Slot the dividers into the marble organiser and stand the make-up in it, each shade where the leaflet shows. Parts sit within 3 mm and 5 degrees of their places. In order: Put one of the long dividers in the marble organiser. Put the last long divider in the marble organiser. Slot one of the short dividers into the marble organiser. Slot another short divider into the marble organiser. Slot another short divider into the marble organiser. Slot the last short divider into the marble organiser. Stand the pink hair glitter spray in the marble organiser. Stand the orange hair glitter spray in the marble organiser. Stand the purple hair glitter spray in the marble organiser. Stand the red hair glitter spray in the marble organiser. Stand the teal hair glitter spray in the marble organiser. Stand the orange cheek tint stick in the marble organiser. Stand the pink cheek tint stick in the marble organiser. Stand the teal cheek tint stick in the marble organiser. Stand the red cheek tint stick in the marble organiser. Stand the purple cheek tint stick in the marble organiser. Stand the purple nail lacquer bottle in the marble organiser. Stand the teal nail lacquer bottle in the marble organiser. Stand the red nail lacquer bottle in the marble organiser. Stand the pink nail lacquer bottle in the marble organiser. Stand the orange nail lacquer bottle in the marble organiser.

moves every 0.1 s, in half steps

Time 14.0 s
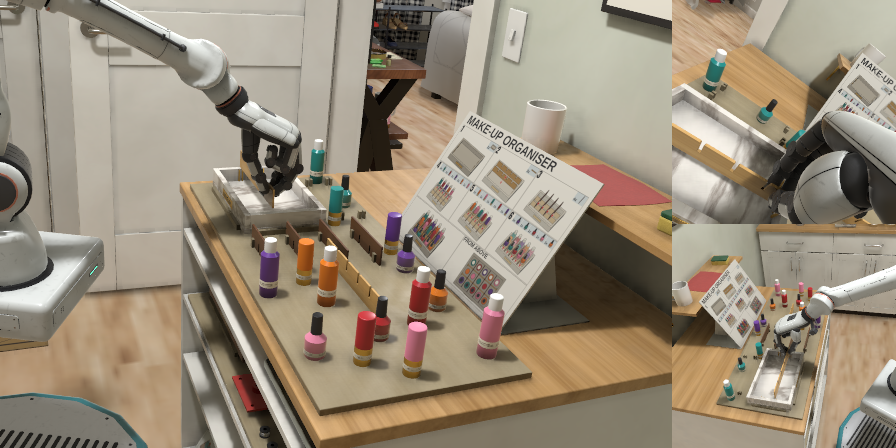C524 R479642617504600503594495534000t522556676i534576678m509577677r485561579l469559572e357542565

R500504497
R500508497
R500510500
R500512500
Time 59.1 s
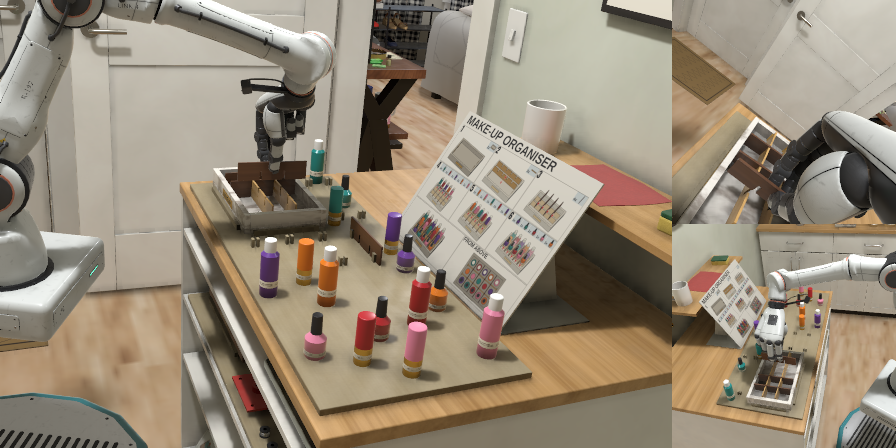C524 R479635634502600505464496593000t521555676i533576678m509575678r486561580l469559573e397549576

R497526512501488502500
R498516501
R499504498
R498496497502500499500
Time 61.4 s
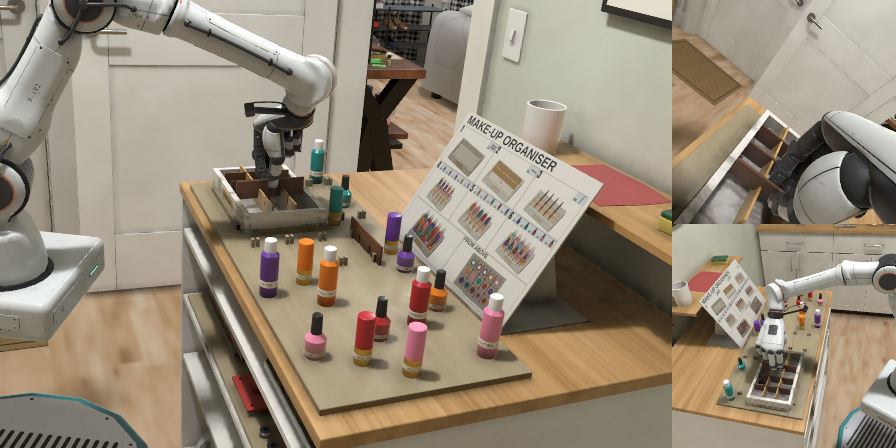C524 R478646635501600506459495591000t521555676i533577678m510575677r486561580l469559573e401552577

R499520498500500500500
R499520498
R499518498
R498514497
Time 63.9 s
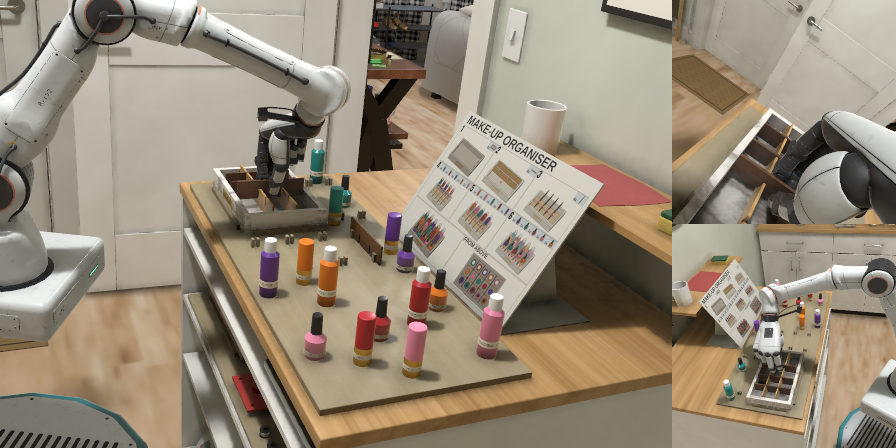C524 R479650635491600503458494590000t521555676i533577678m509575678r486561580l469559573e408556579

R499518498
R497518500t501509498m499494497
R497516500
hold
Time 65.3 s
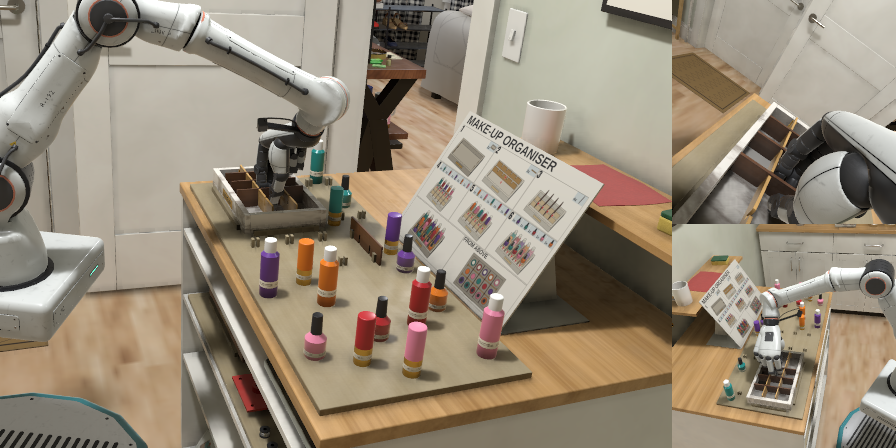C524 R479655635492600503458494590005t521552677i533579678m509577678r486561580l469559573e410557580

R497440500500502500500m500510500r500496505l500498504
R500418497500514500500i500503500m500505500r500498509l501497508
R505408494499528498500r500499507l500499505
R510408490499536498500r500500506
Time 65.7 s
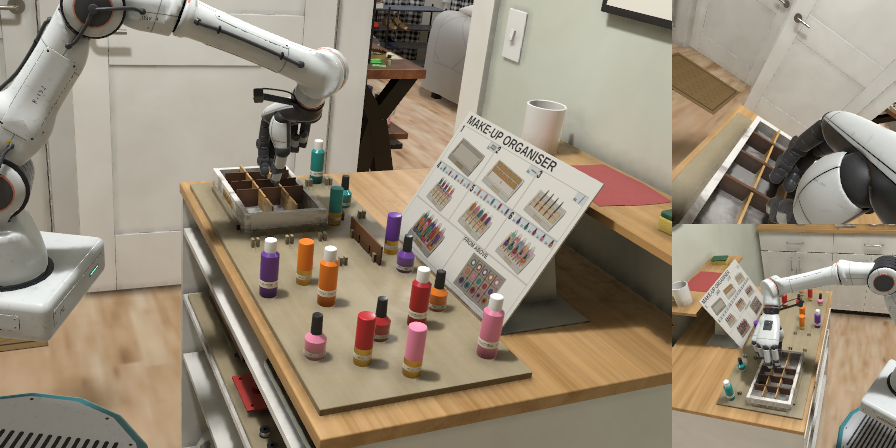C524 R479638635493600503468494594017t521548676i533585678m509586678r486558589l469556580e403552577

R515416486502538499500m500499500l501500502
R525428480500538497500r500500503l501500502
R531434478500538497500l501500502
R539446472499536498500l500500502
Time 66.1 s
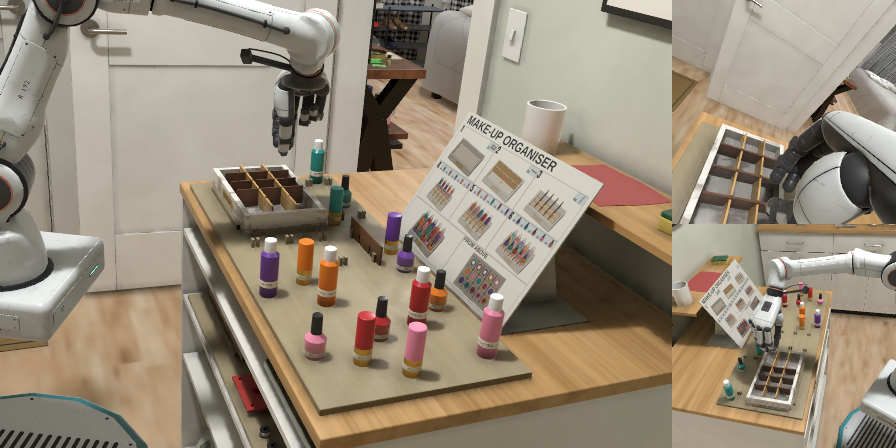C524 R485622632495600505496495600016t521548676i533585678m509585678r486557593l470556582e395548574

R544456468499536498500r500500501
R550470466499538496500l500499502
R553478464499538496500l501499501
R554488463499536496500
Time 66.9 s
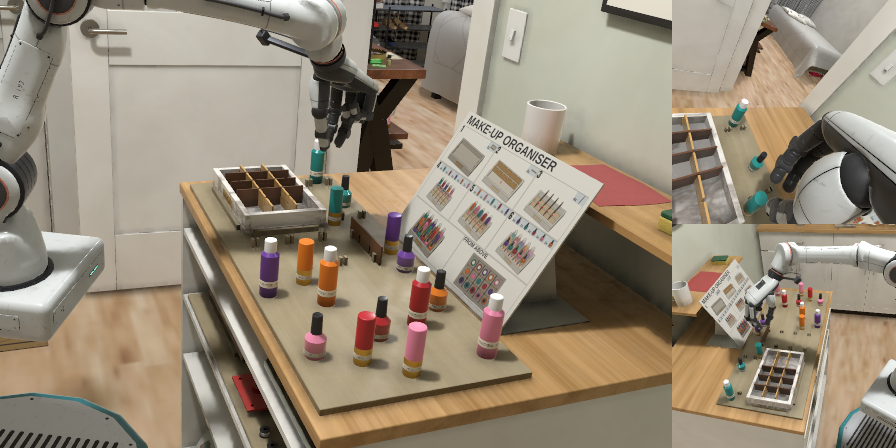C524 R509615617499600506551495586016t521548676i533585678m509585678r486557594l470555585e395548570

R550530466499538496500
R542542470496538495500
R536552472496536495500
R530562479498536494500
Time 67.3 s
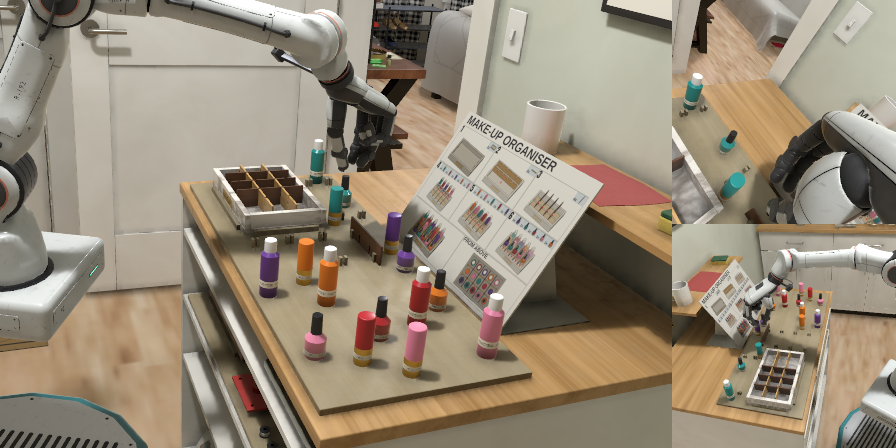C524 R519624611501600505573496569016t521548676i533585678m509585678r486557594l470555585e396549570

R524572482498538494500
R514576489496536495500
R508576494496532495500
R502566496499526496500
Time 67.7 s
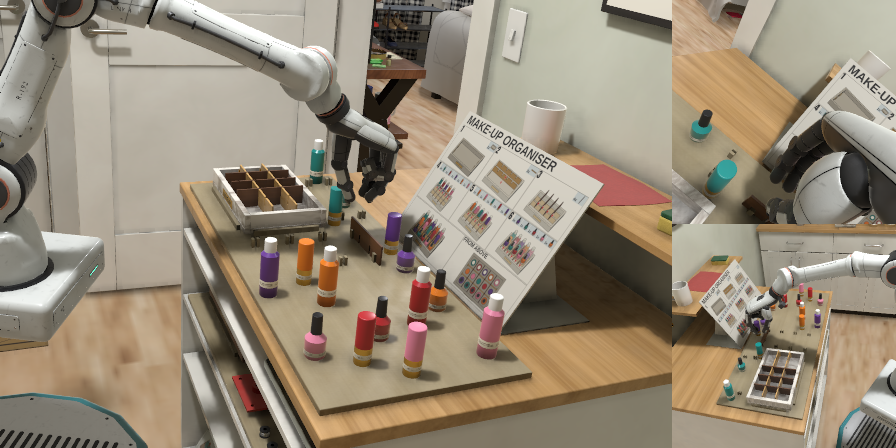C524 R524640608504600503589495546016t521548676i533585678m509585678r486557594l470555585e396549572

R499550498498518497500
R496528501498510497500
R496510501
hold
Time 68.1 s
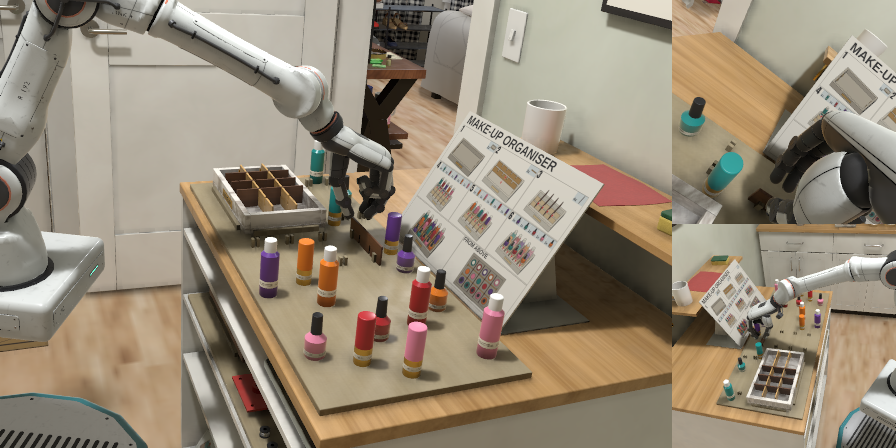C524 R524647608506600503592494538016t521548676i533585678m509585678r486557594l470555585e397549572

hold
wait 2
R497500500
hold
hold
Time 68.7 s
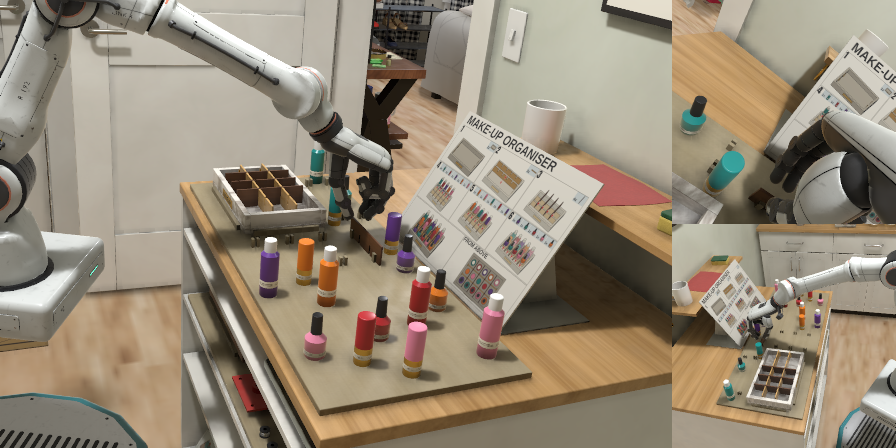C524 R524648608506600502592494538016t521548676i533585678m509585678r486557594l470555585e397549573

hold
R498512497t500505500i500496500m500495500
R498524497
R498526497t500505500i500496500m500495500
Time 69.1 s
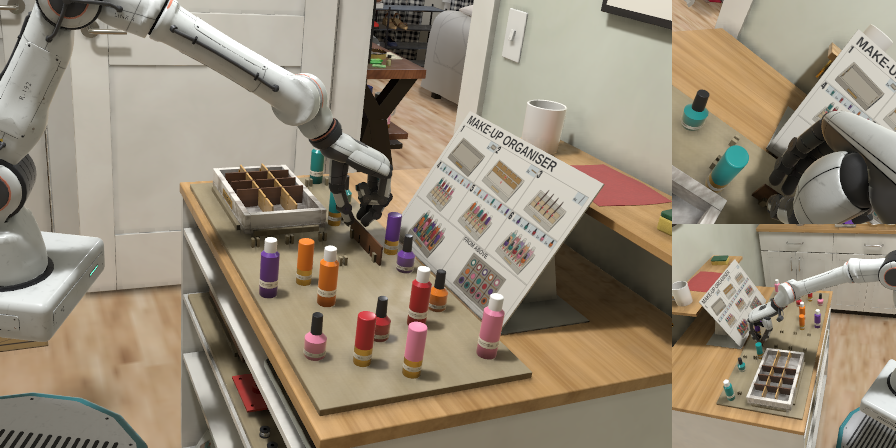C524 R524652608506600502592494538008t521552677i533581678m509581678r486557594l470555585e398549573

R499520498t500504500i500496500m500495500
R497512500t500504500i500496500m500495500
Rt500504500i500496500m500495500
Rt500499500i500496500m500500499
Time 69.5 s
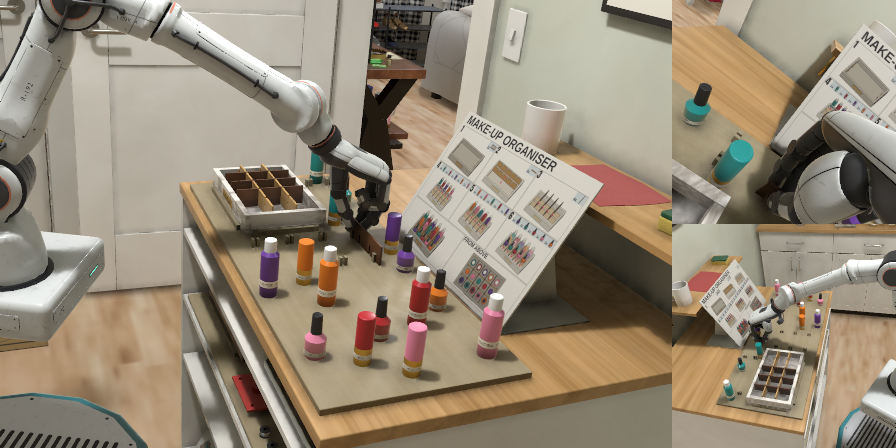C524 R524654608506600502592494538001t521554677i533577678m509577679r486557594l470555585e399550573

Rt500502499i500500499m500498499
Rt501506498i500499499m500496498r500500498l500500499
Rt501511497i499497499m500494498r500500496l501500496
Rt501511497i499496499r500500496
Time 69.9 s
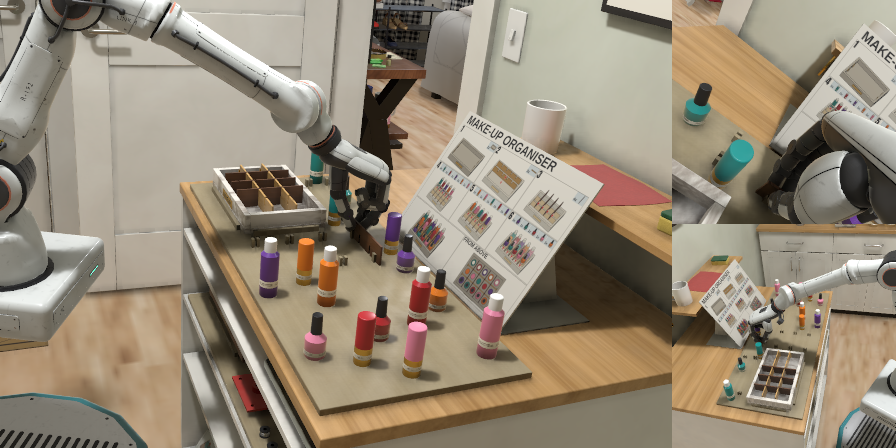C524 R524654608506600502592494538000t521556676i533577678m509577678r486557591l470555582e399550573

R499494498r500500496l501501496
R499478498m499494497r500500496l501501496
R498458497r500500496
R498446497r500501496l500501497
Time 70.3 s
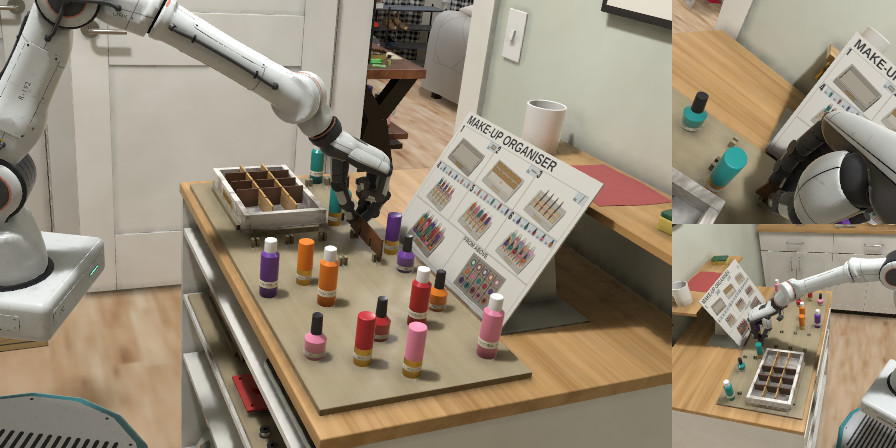C524 R524648608506600502592493538000t521556677i533577678m509576678r486557586l470556577e397549573

R499448498r500501496l500501497
R500466500
R497486500r499501496l500501497
hold
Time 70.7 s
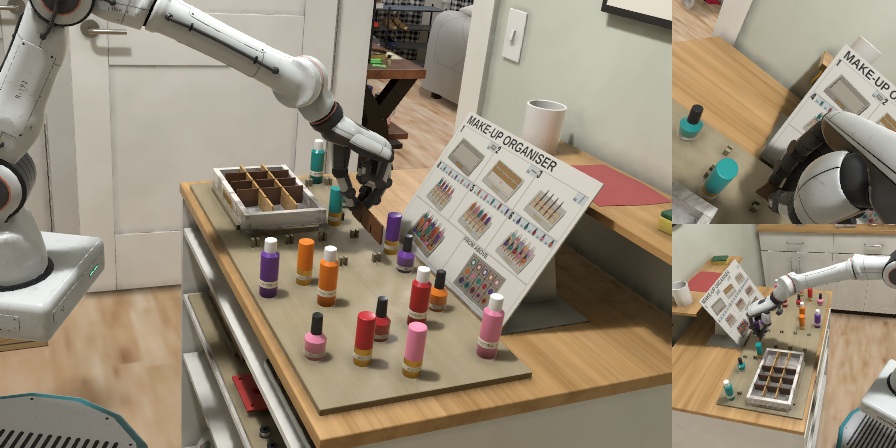C524 R524643608506600502592494538000t521556677i533577678m509576678r486558581l470558573e395548572

hold
R499498498r500502499l500501499
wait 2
R499496498r499502499
hold
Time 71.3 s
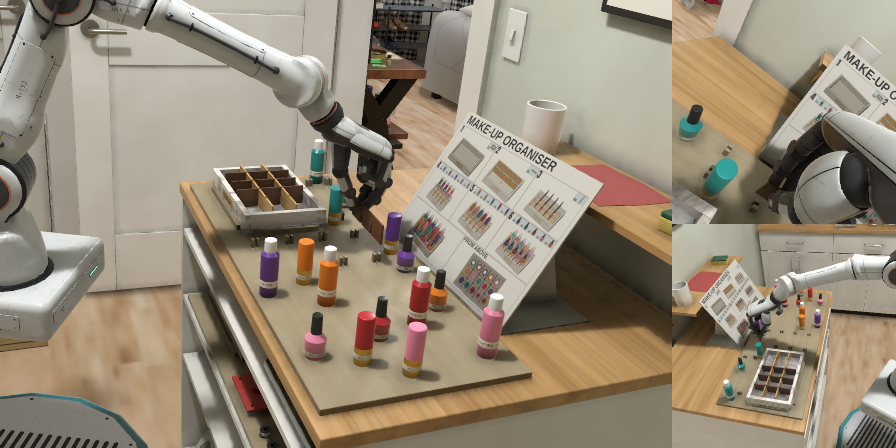C524 R524643608506600502592494538000t521556677i533577678m509576678r486560580l469559572e395548572

hold
R499498498
hold
R497486500500506500500
R497468500500514500500
R494450502500524500500
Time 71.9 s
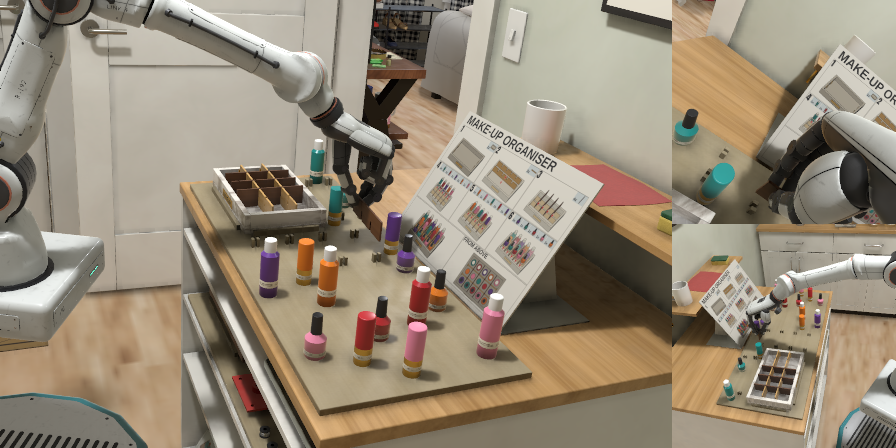C524 R524641608506600502594494535000t521556677i533577678m509576678r485561579l469559572e394548572

R491444505500532500500
R489440506498536501500
R485442509498538501500
R481446512498538501500
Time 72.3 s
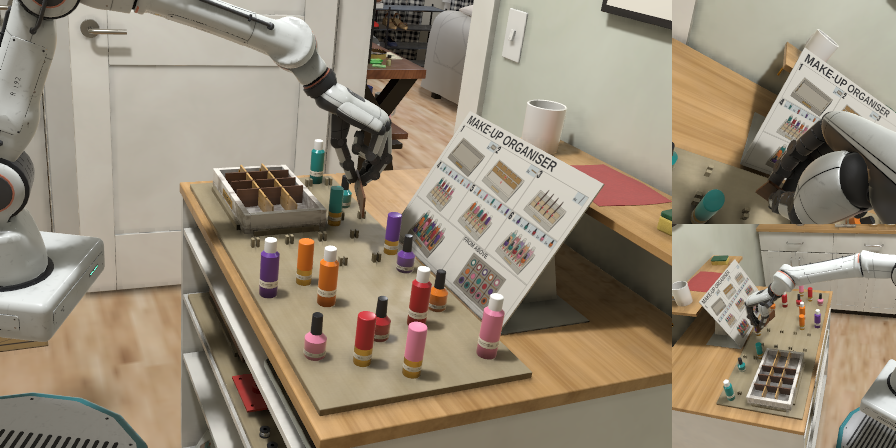C524 R522628609506600501600494507000t521556677i533577678m509576678r485561579l469559572e388546574

R477454516498536501500
R472458519497536500500
R467468523497538500500
R464476525498538501500
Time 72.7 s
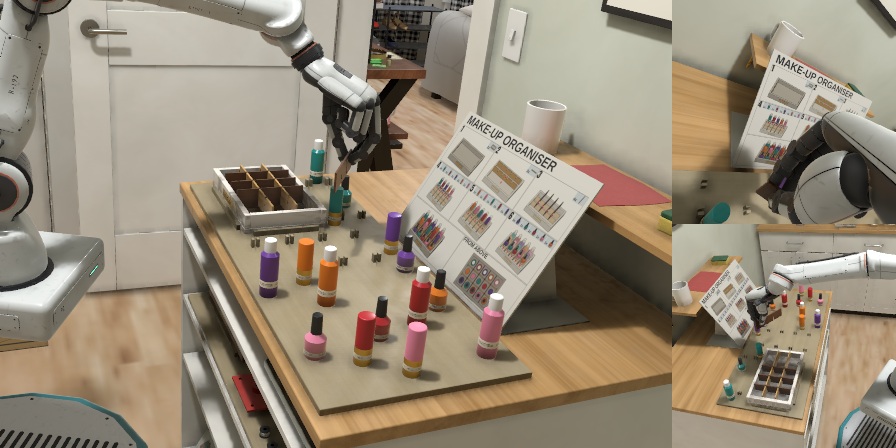C524 R516619613507600500598494479000t521556677i533577678m509576678r485561579l469559572e384545576

R461484528498538501500
R458492528498538501500
R457500529498538504500
R457504529498538504500
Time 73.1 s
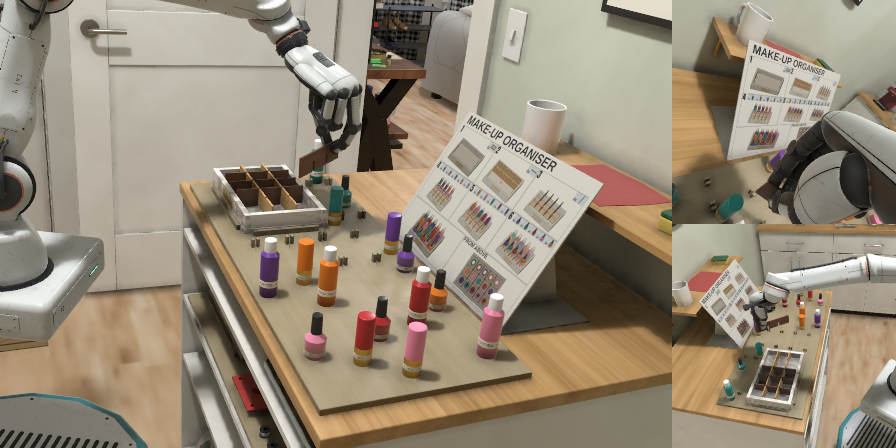C524 R508617619506600498587494451000t521556677i533577678m509576678r485561579l469559572e384545580

R459510529498536504500
R460520526500536503500
R463530524500538503500
R466540521500538503500
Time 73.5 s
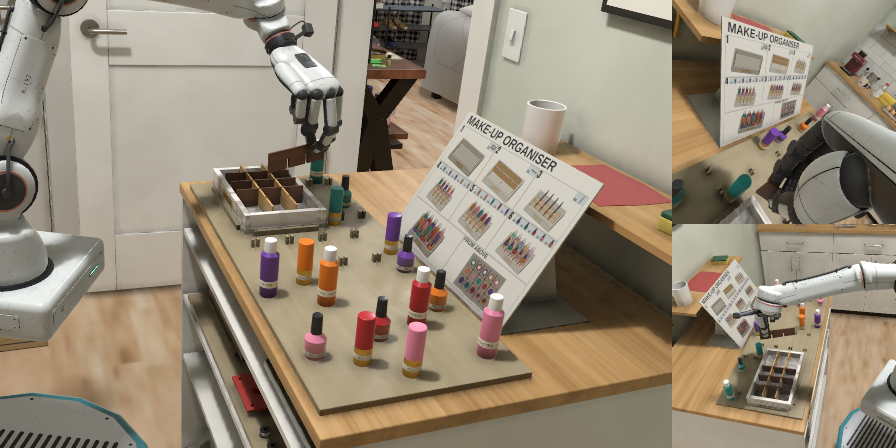C524 R500621625506600497570494429000t521556677i533577678m509576678r485561579l469559572e387547585

R474548518499538506500
R479552512499536506500
R485558507500534503500
R491556505500528503500
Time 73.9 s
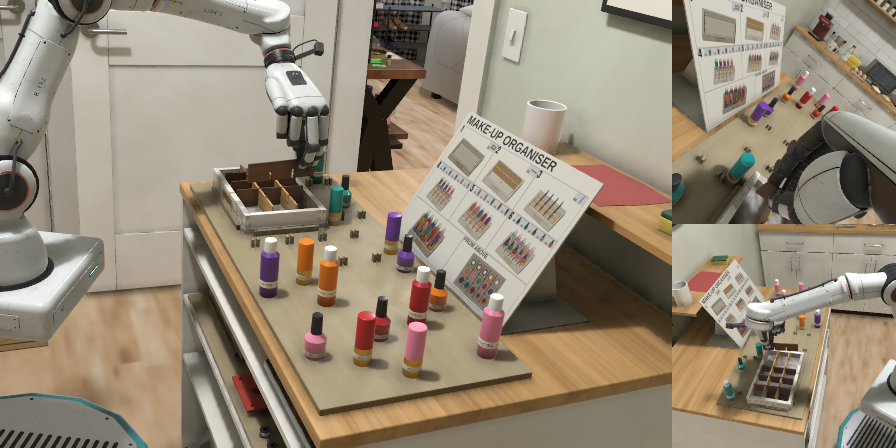C524 R495632628504600496548495412000t521556677i533577678m509576678r485561579l469559572e394552593

R496546501500518503500
R498528497
R498510497500502500500
hold
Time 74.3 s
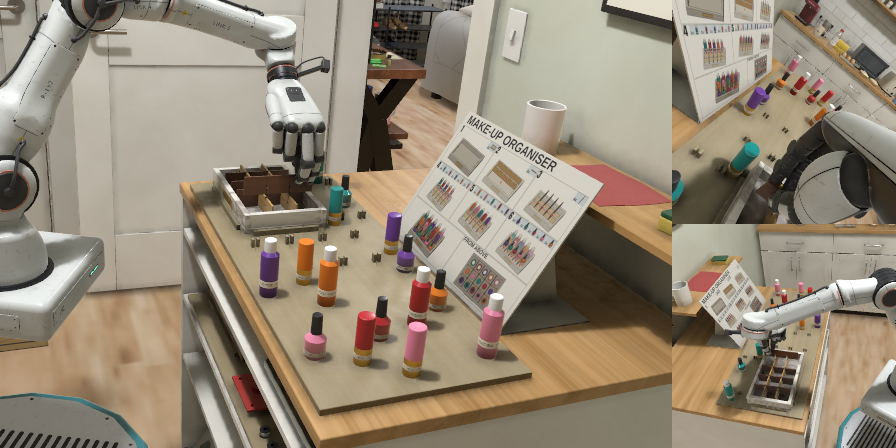C524 R495639628502600495540495409000t521556677i533577678m509576678r485561579l469559572e397554595

hold
hold
R499502498
R499506498
R499508498
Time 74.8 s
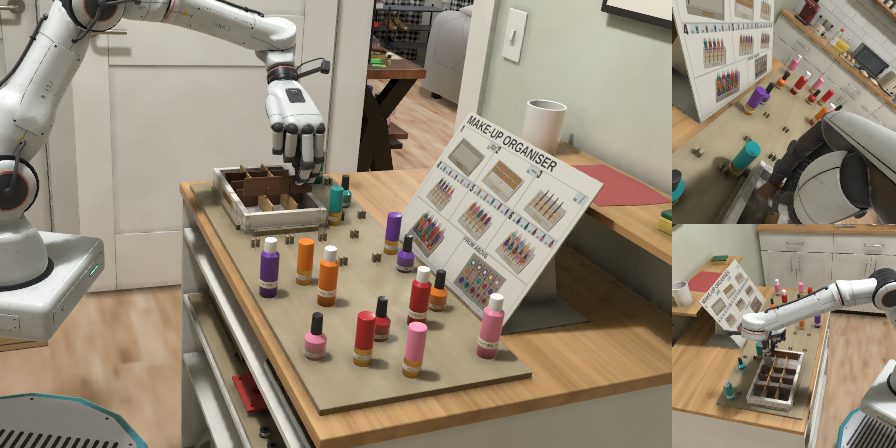C524 R495640629502600495540495409000t521556677i533577678m509576678r485561579l469559572e398554596

R497510500
R496516498i499495498m500495498
R498520497
R499520498
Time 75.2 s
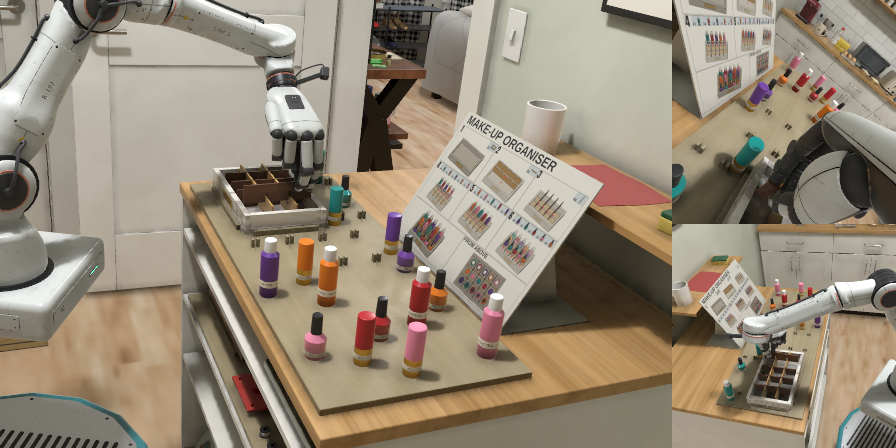C524 R495643629502600495540495409000t521556677i533577678m509576678r485561579l469559572e398555596

R499520498
R499520498
R499518498
R498518497
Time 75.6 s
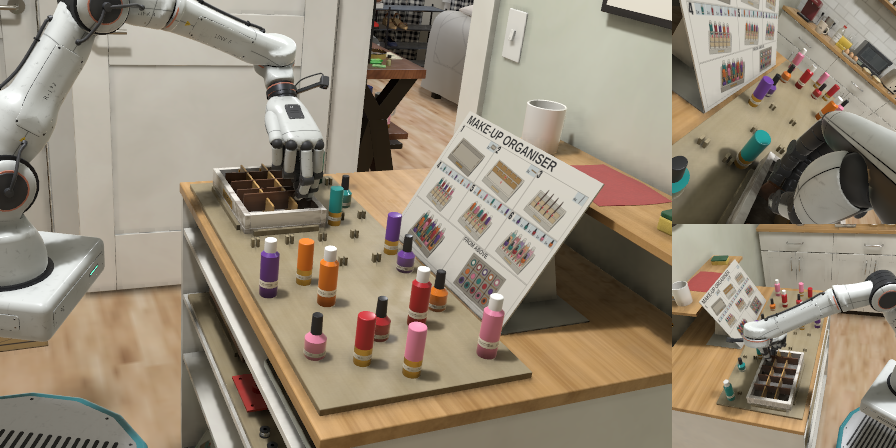C524 R495648629502600495540495409000t521556677i533577678m509576678r485561579l469559572e399556597

R496516498
R499508498
R499500498
hold
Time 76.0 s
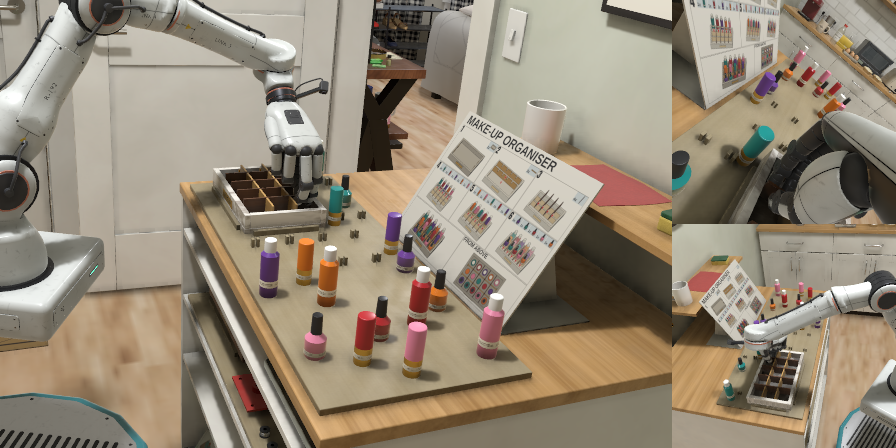C524 R495651629502600495540495409000t521556677i533577678m509576678r485561579l469559572e400556597

hold
R499500498t500505498i500498499m500498499
Rt499500500i500499500m500499500
Rt500499500i500501500m500501500
Rt500499500i500502500m500502500
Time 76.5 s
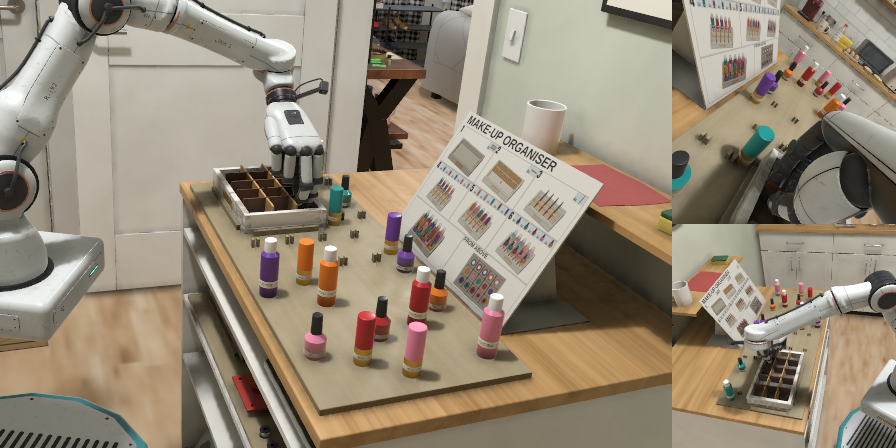C524 R495651629502600495540495409002t521554677i534578678m509577679r485561579l469559572e400556597

Rt500498500i500503500m500503500
R497492500t500497500i500503500m500503500
R499470498t500492500i500508500m500509500r500497504l501498505
R501442494502498499500t501490500i500511501m500512500r501496505
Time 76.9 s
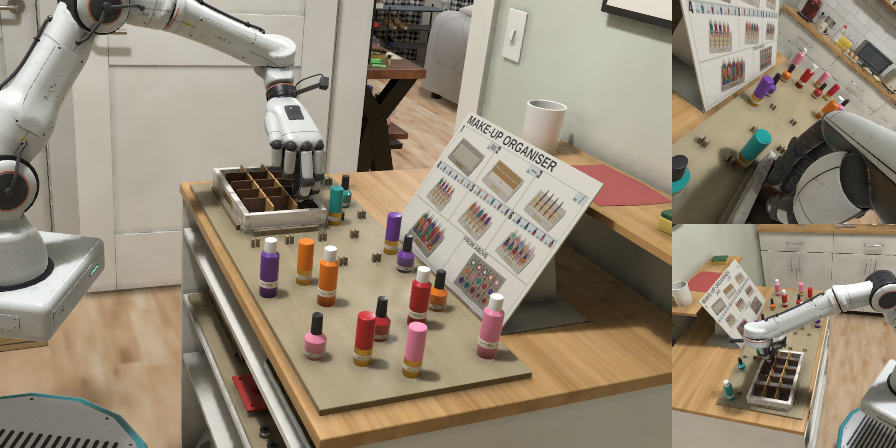C524 R495647629503600495541495409015t521548677i534585678m509585678r486559582l469558575e399556597

R510424480503496498500r500498508l501498508
R519416462503494498500i500504500r500499505l500499505
R531428443505494496500l500500504
R543442426505494494500t500499500r500500503l500500502
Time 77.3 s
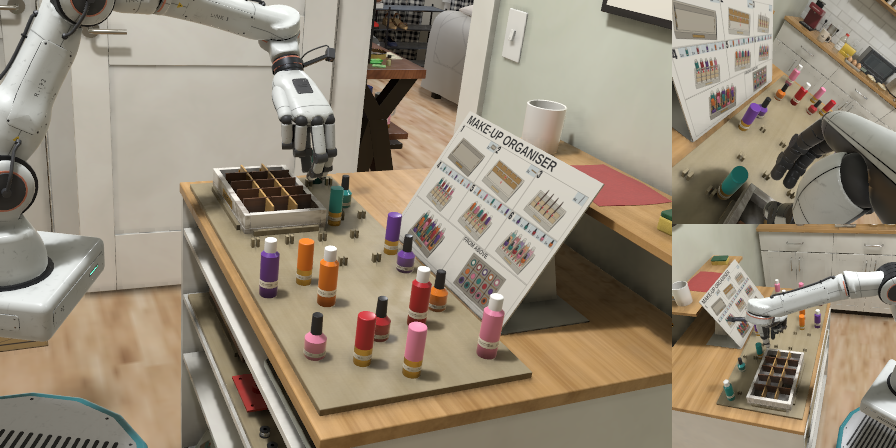C524 R501631619505600499544497410027t522542677i534591678m509592679r486557589l469557581e395551590

R550460415505494494500m500500499r500500503l501500502
R551474412505494494500r500500503l501500502
R552484411504492492500r500500503
R554488407505492491500l501499501
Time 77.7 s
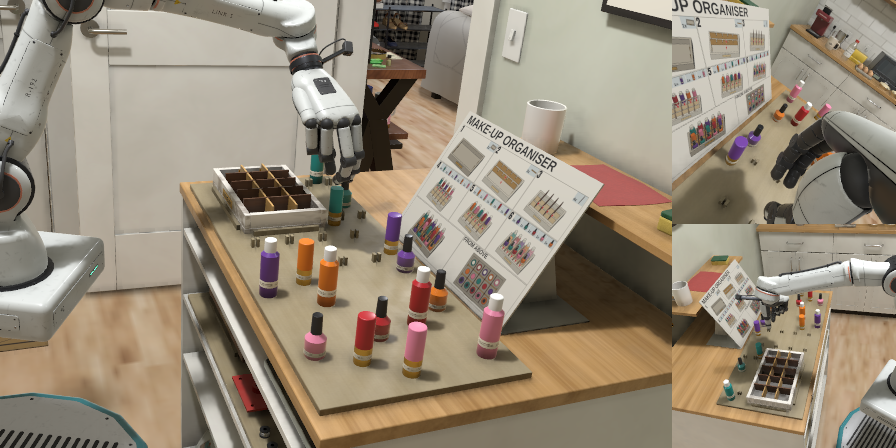C524 R513625600509600503549498413028t522542677i534591678m509591678r486557593l470556584e394549582

R553494408505492491500
R553498408505492491500r500500501l500499501
R553498408505494491500
R554498407505494491500
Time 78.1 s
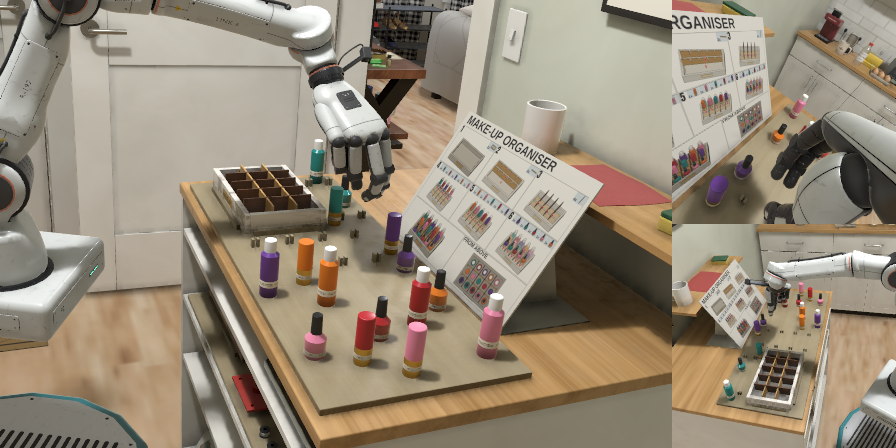C524 R526625581513599509554500416028t522542677i534591678m509591678r486557594l469555585e395549576

R553498408504492489500
R553500405504492489500
R553500408507492489500
R554500410507492489500
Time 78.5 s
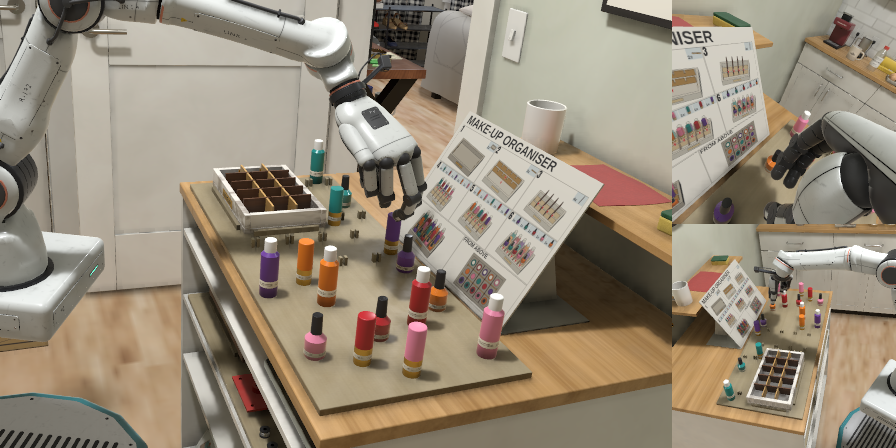C524 R537625564517598514559501420028t522542677i534591678m509591678r486557594l469555585e400550570

R554498407505492491500
R554498407504494489500
R556500406506494488500
R554502407505494491500
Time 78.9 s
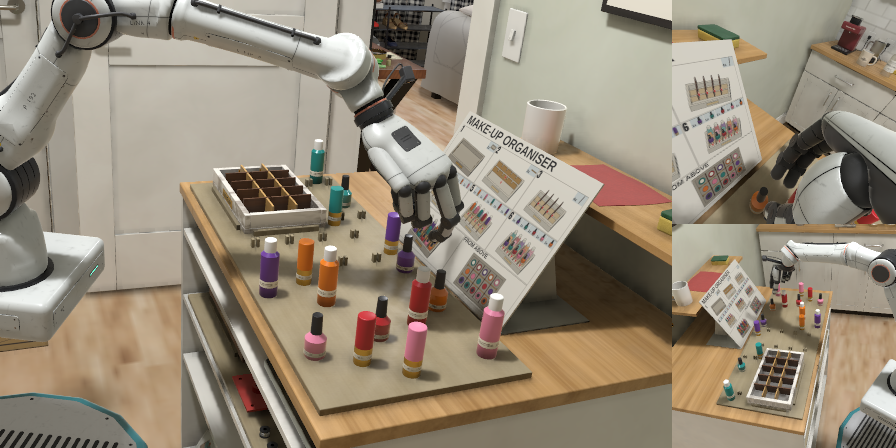C524 R551625542522595520565501424028t522542677i534591678m509591678r486557594l469555585e408555563

R553500408505494491500
R554500407505494491500
R557500407505494491500
R555502409505494491500
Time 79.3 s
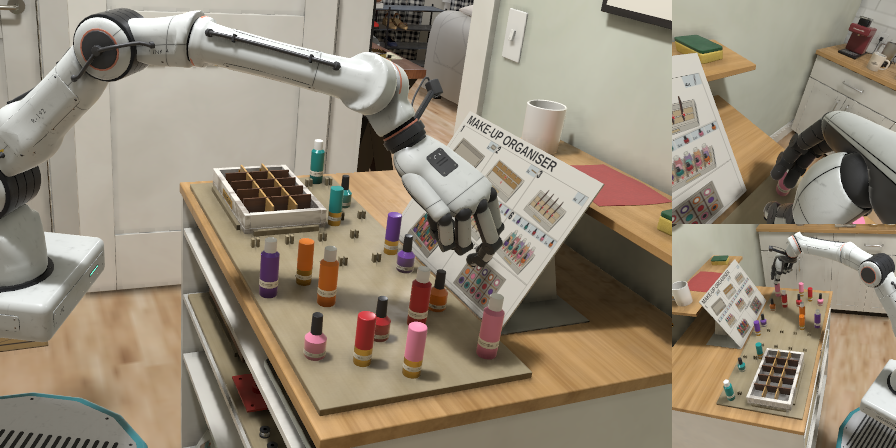C524 R564625523524594525569501428028t522542677i534591678m509591678r486557594l469555585e419564553

R552508414505494491500
R547516423504496492500
R533528449502498493500
R518534471
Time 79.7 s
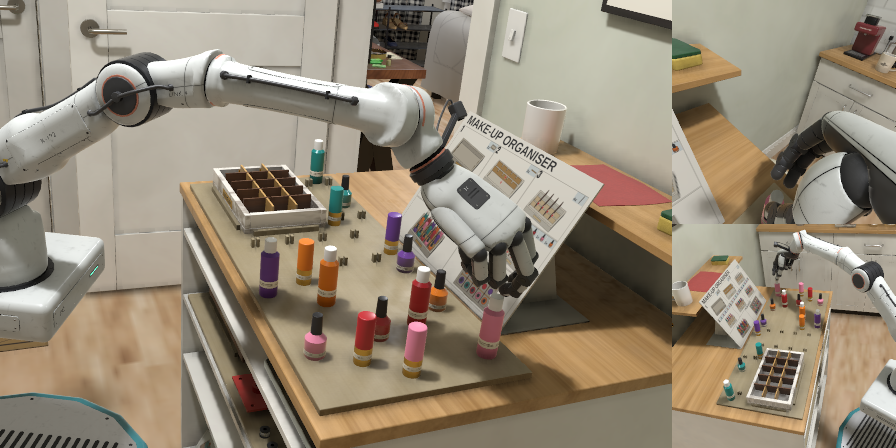C524 R572629509526592529572501430028t522542677i534591678m509592678r486557594l469555585e430578543

R508522491501500494500
hold
hold
hold
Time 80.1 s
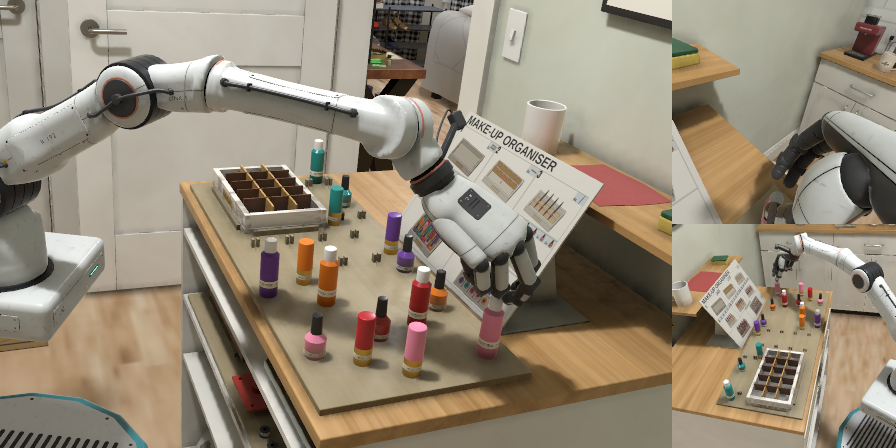C524 R573631508528591529572500430028t522542677i534591678m509592678r486557594l469555585e430579542

hold
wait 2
R497500502
hold
hold
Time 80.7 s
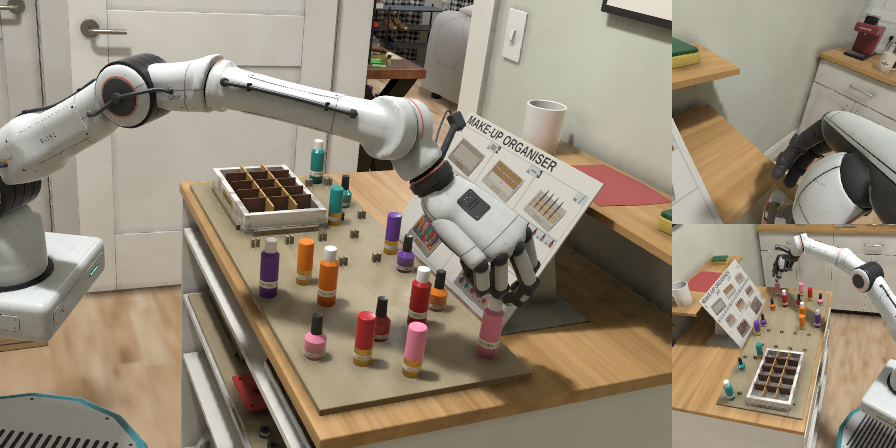C524 R573632508528591529572500430028t522542677i534591678m509592678r486557594l469555585e430579543

hold
R498512501t500505500i500495500m500496500
R497526502
R497528502t500505500i500495500m500495500
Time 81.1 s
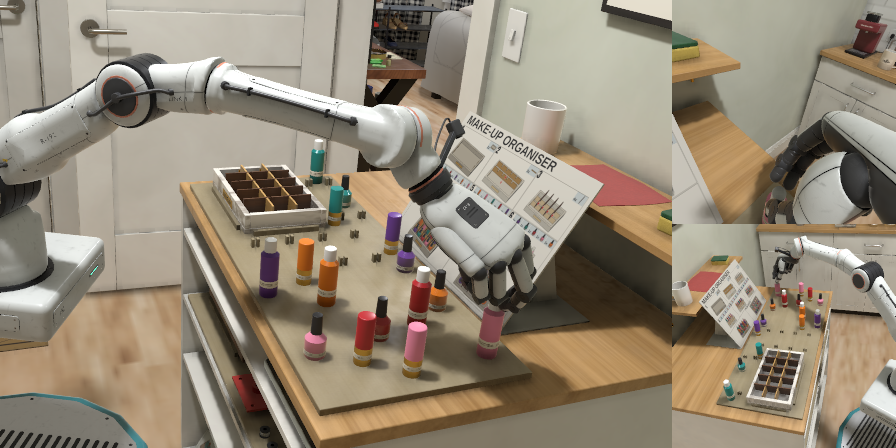C524 R573636508528592529572500430020t522546677i534587678m509588678r486557594l469555585e430579543

R497520500t500505500i500495500m500495500
R497510500i500495500m500495500
Rt499500500i500495500m499500500
R498500501t500503499i500499500m499499500
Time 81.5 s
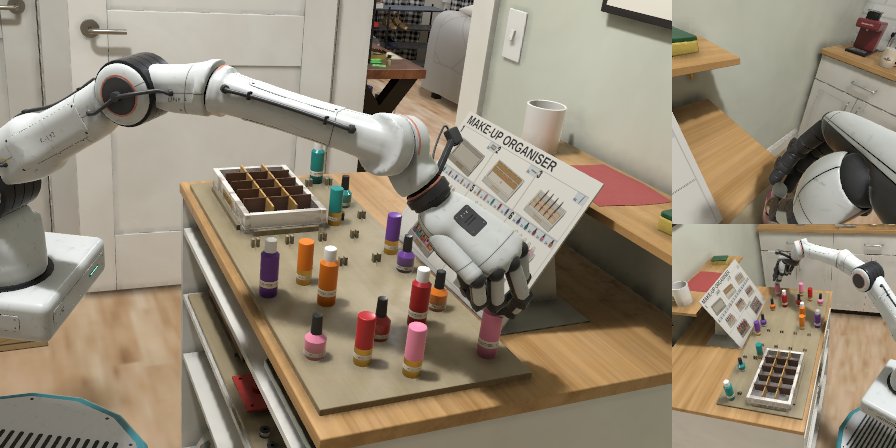C524 R573638508528591529572500430014t521548677i534582679m509585678r486557594l469555585e430578543

Rt500509498i499498499m500497499r500500497l501501498
Rt501510497i499497498m500496498r500500496l501501496
R497494500r500500496
R498474501r500500496l501501496
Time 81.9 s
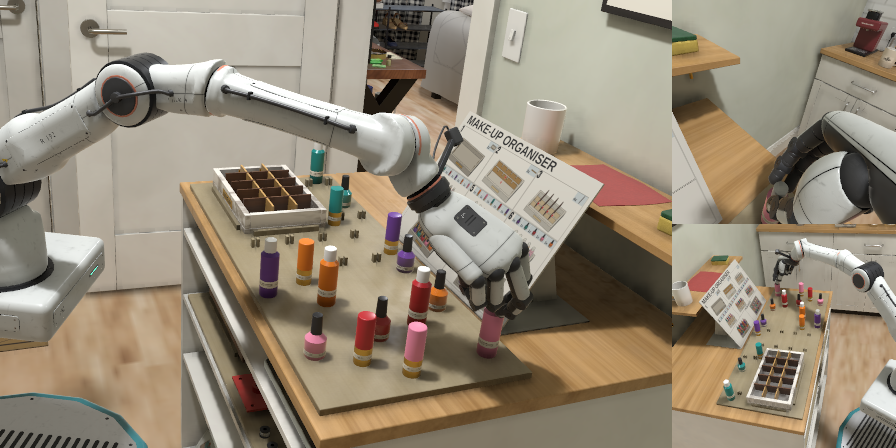C524 R573637508528591529572500430012t522550676i534583678m509585678r486557590l470556581e430579543

R500444500t500507498r500500496l501501496
R498416501t500508497i499495498m500495498r500501496
R494404505t500510497m500494498r500501496l500501497
R485400519500498500500t501511497i499494499r500501496l500501497
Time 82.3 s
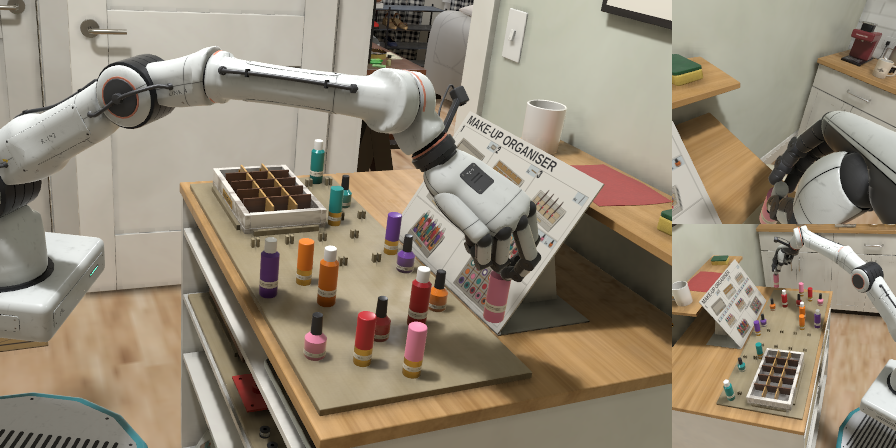C524 R573622509529591529572500430012t522550676i534582677m509585678r486558585l470558577e430579543

R474408538i499495499r500501496l500501497
R460428559r499501497l500501497
R448452576500498500500r499502498
R444476584500496500500
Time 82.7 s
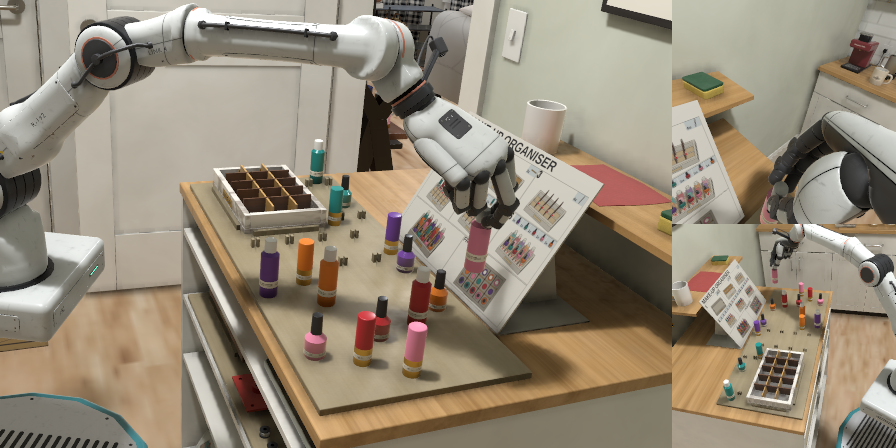C524 R564606523529591529572499431012t522551676i534582678m509585678r486559581l469559573e421567549

R442490588r500502498
R441498587500498503500
R441498587
R441498587500496503500
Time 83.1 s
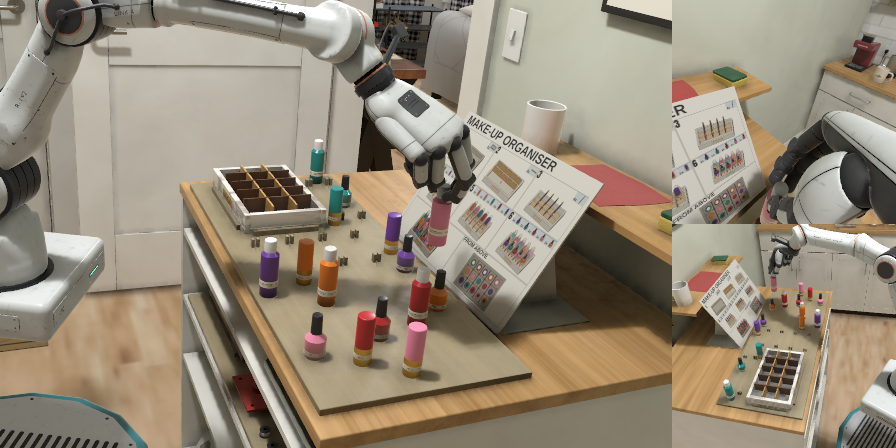C524 R551606542529591529573499432012t522551676i534582678m509585678r486561579l469559573e405553559

R440498585
R439498588501496502500
R442496586
R442498586500496503500
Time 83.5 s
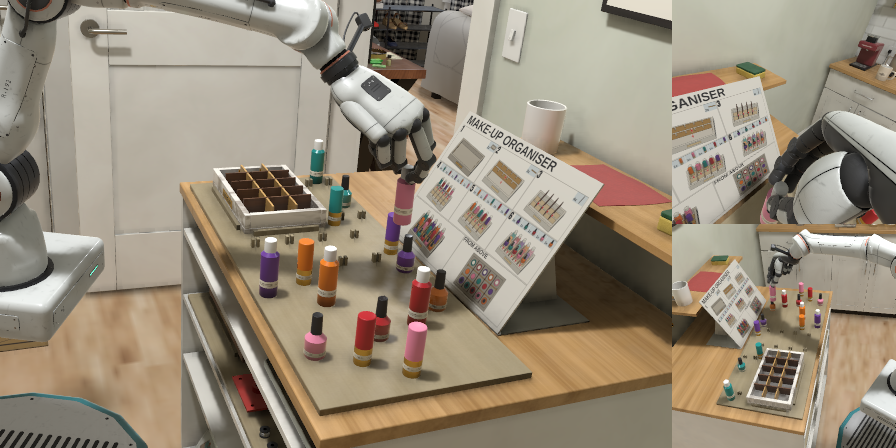C524 R538606561529591529574498433012t522551676i534582678m509585678r486561579l469559573e390546565

R442498586
R440498590501496502500
R441498587
R442498586501496502500
